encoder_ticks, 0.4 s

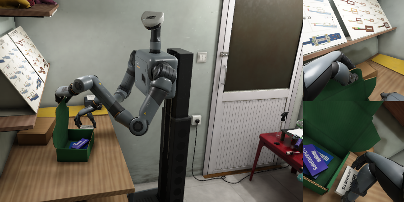R joints 9 30 -54 121 -14 -92 80, 452 -90 77, 5 2 -100, 94 -34 4, 79, tips 17 -15 120, 26 75 125, 6 86 124, -15 75 121. L joints 26 17 -25 117 37 -72 32, 561 -31 272, -1 -53 -85, -89 39 -23, 0, tips 17 -38 123, 24 -54 125, 6 -53 124, -13 -49 121. Torso joints 728. Base. Camera 639 1490 807, -34 -88 -34, -94 35 4
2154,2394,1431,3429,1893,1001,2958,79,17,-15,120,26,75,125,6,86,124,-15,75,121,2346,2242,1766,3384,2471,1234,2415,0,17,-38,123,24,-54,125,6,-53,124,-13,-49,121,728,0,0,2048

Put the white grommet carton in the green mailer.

2176,2397,1451,3489,1921,934,2932,64,17,-10,121,25,63,123,6,86,124,-15,75,121,2346,2242,1766,3385,2471,1233,2415,0,19,-49,120,23,-46,122,6,-52,123,-13,-47,120,728,0,0,2048
